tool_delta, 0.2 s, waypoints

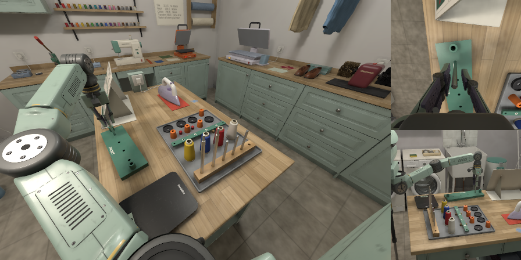R -417 364 505, 0 100 0, 83 0 56, 24. Base. Head -24 40. Camera 1357, 0 64 77, 100 0 0

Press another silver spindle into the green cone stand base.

R501499484500500501504 B500500500 E501500
